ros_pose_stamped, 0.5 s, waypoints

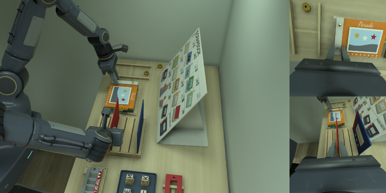R 450 171 117, -16 80 -58, 98 19 -1, 15. L 332 524 41, 28 5 -96, 19 -98 0, 21. Base. Camera 784 -551 966, -21 72 -66, 95 30 2
right_pose: {position: {x: 0.4497, y: 0.1707, z: 0.1169}, orientation: {x: -0.566, y: -0.685, z: -0.288, w: 0.358}}
right_gripper: {position: 0.0154}
left_pose: {position: {x: 0.3323, y: 0.5243, z: 0.0413}, orientation: {x: -0.985, y: -0.097, z: -0.143, w: 0.014}}
left_gripper: {position: 0.0210}
base: {forward: 0.0000, left: 0.0000, turn_left: 0.000}

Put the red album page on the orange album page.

right_pose: {position: {x: 0.4499, y: 0.1707, z: 0.1170}, orientation: {x: -0.569, y: -0.682, z: -0.289, w: 0.357}}
right_gripper: {position: 0.0000}
left_pose: {position: {x: 0.3321, y: 0.5242, z: 0.0405}, orientation: {x: -0.985, y: -0.097, z: -0.143, w: 0.013}}
left_gripper: {position: 0.0360}
